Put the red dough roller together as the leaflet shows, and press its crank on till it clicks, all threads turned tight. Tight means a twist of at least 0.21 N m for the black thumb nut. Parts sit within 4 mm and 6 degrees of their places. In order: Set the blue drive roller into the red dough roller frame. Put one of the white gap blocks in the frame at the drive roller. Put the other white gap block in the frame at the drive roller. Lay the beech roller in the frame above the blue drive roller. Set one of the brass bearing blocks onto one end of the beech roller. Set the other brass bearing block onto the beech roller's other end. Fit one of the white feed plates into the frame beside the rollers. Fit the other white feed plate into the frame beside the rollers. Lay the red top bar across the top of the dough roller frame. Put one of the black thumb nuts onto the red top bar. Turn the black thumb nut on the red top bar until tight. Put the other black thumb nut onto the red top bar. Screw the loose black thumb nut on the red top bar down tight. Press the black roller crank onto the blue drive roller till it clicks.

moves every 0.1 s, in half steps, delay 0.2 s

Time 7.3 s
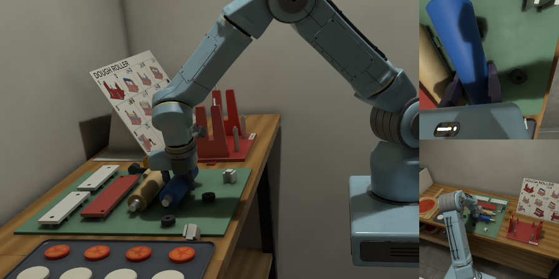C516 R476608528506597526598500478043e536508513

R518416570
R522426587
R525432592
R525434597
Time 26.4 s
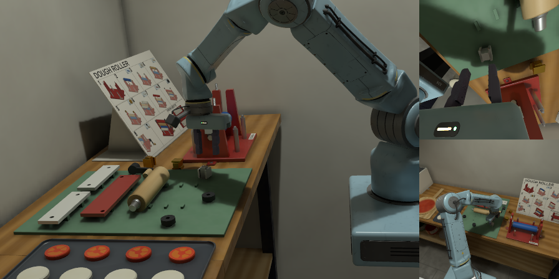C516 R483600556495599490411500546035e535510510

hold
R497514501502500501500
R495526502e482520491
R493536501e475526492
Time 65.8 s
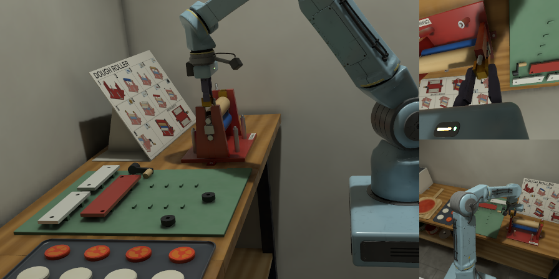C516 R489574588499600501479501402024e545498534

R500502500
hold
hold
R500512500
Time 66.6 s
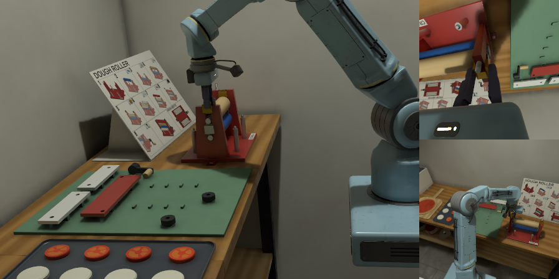C516 R489579588499600501479501402024e544499534

R500504500500500500510
R500500500499500502508
R501500498
hold
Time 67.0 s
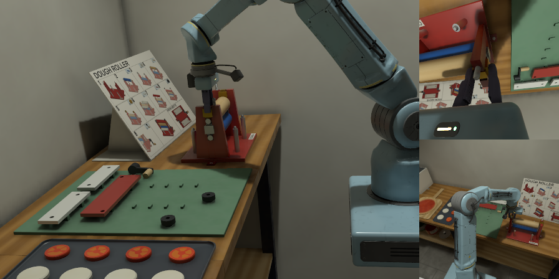C516 R489581588499600501479500402028e543500534

hold
hold
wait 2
R498480499
R494462498
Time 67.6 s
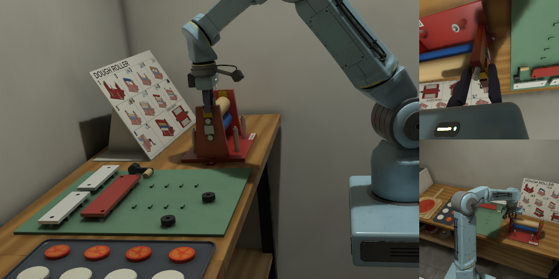C516 R489581588499600500479500402032e543500534

R485458494500494500500
R470468488500484500500
R451494482501472503500
R435520480503462503500e461526499
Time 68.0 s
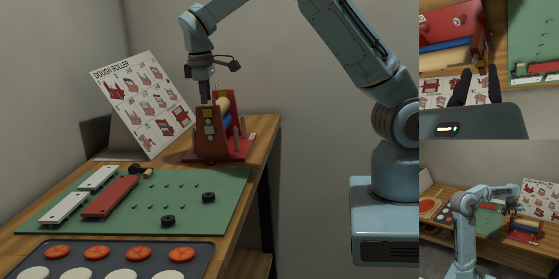C516 R487574587498600501482500402032e545499534

R419538475503448503500e450534501
R408546471504434506528e447538508
R404550471506424507500e447542513
R402550470508420508500e448548515
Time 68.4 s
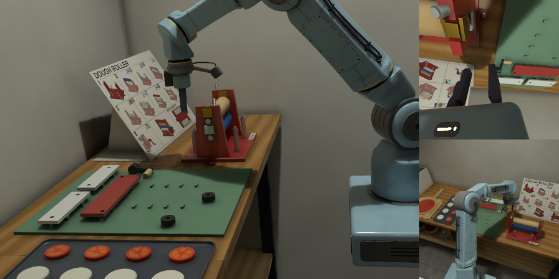C516 R471578581496600502516502401032e538504534

R403550468508420508500e450552516
R403550468510420508500
R400550469510424506500
R404548471510432506500
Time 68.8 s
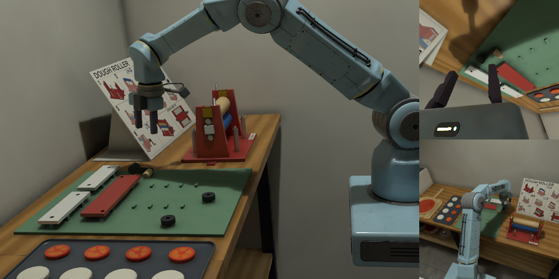C516 R447591574489599503575510434060e523517539

R414544473508444506500
R427538476507456505500
R452534486505474504500
R474532494504488502500
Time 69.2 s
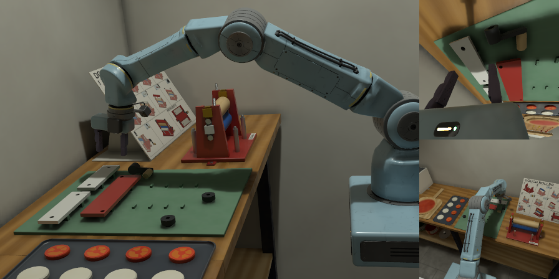C516 R428600568484599504595516473060e512533542

R490518498
R498506499500498500500
hold
hold
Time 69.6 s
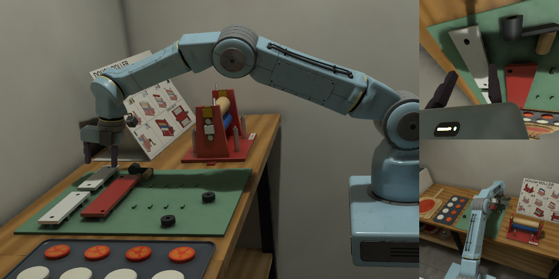C516 R425604567484599505596517479060e509538543

R495518502
R492534503499500502500
R490540502
R490532502
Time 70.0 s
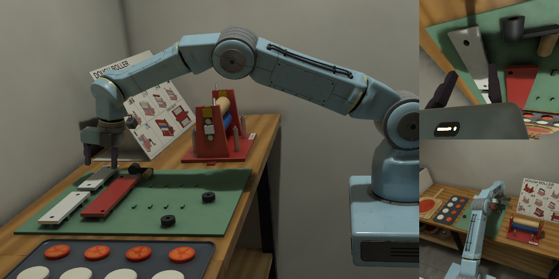C516 R424607567484599505596517479060e509538543

R493520501
hold
hold
R500500500500500500479
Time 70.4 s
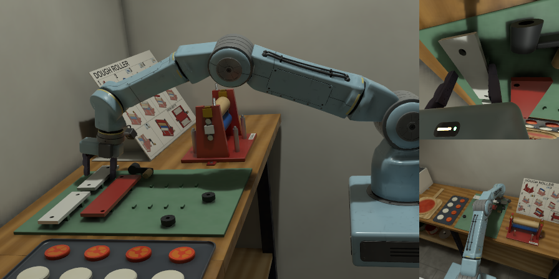C516 R422613568483598504596518479060e507543544

hold
hold
hold
hold
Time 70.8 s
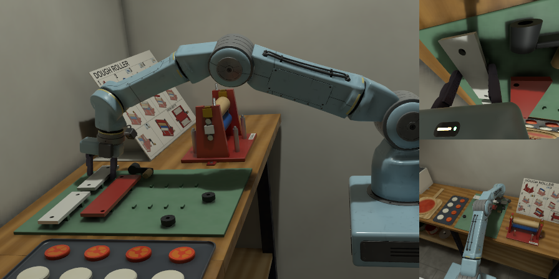C516 R422612568483598504596518479048e507543544

hold
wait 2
R504480502
R509456504
R530444517e526450495
